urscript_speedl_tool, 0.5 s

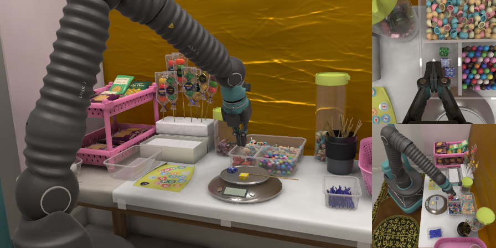R 142 340 1132, 17 89 43, 92 2 -39, 0. Camera 418, -1 24 97, 100 5 0

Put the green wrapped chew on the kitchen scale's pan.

speedl(in_tool([0.017, -0.005, 0.010, -0.03, -0.01, 0.02]), a=5)
rq_move(255)
